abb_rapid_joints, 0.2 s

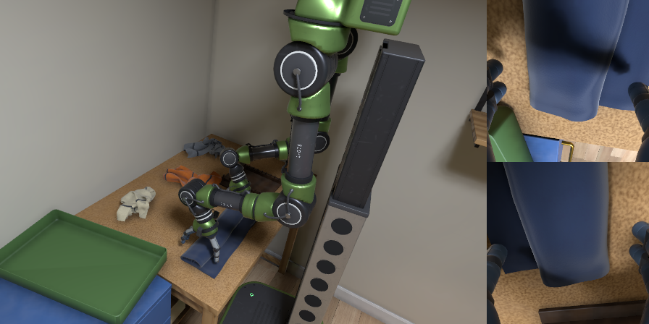R joints -29 -9 88 23 -108 39, 285 -63 49, 4 -1 -100, 99 -13 4, 122, tips 0 -71 146, 12 69 147, -12 69 147. L joints -4 -14 92 -2 -112 -4, 309 208 49, 11 -1 -99, -98 14 -11, 122, tips 0 70 146, 12 -69 147, -12 -69 147. Torso joints 816. Base. Camera -36 956 939, 25 -81 -52, -92 -37 13
T_ROB_R: MoveAbsJ [-29.4,-9.3,87.6,22.8,-108.4,38.6], vmax, fine, tool0;
T_ROB_R: g_MoveTo 122.2;
T_ROB_R: Set_thumb [0.0,-70.5,145.6];
T_ROB_R: Set_index [11.5,68.5,146.7];
T_ROB_R: Set_middle [-11.5,68.9,146.5];
T_ROB_L: MoveAbsJ [-4.3,-14.1,92.4,-2.3,-111.8,-3.8], vmax, fine, tool0;
T_ROB_L: g_MoveTo 122.0;
T_ROB_L: Set_thumb [0.0,69.9,145.7];
T_ROB_L: Set_index [11.5,-69.4,147.0];
T_ROB_L: Set_middle [-11.5,-68.9,146.5];
Set_torso [815.9];
Set_base [0.0,0.0,0.0];

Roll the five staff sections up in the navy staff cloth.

T_ROB_R: MoveAbsJ [-28.1,-6.7,81.2,23.4,-107.5,36.3], vmax, fine, tool0;
T_ROB_R: g_MoveTo 122.4;
T_ROB_R: Set_thumb [0.0,-70.5,145.7];
T_ROB_R: Set_index [11.5,67.8,146.7];
T_ROB_R: Set_middle [-11.5,69.4,146.6];
T_ROB_L: MoveAbsJ [-4.3,-10.5,85.3,-2.3,-112.1,-3.7], vmax, fine, tool0;
T_ROB_L: g_MoveTo 121.9;
T_ROB_L: Set_thumb [0.0,69.9,145.8];
T_ROB_L: Set_index [11.5,-69.1,147.1];
T_ROB_L: Set_middle [-11.5,-69.3,146.6];
Set_base [-0.1,0.0,0.0];
